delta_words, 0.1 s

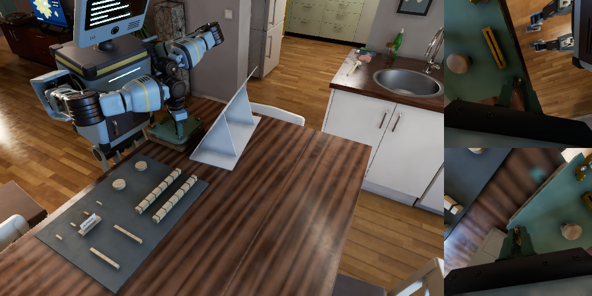R -180 689 962, 0 100 0, -45 0 89, 11. L -237 696 1160, -1 100 0, -47 -1 88, 22. Base. Camera 780, 0 63 78, 100 0 0

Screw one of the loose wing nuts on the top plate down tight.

R down 4 close 2 L down 4 close 14 B500500500
